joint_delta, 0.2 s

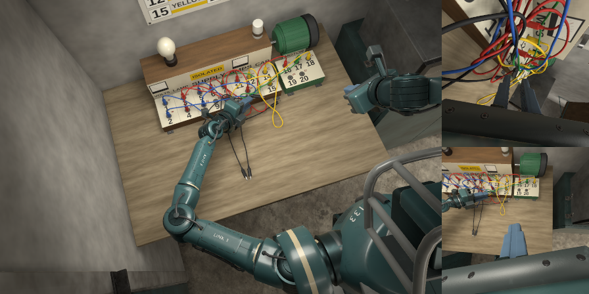R joints 149 25 -105 109 -67 76 63, 400 -41 1260, 53 8 -84, 26 -96 8, 0. L joints 69 51 -86 85 -49 26 34, 599 156 949, 49 -74 -46, 32 -34 89, 19. Torso joints 411. Base. Camera 80 329 2051, 34 -3 -94, -30 -95 -8

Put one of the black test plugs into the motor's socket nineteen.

R500500500499500500500500 L424478576479539492393500 B500500500
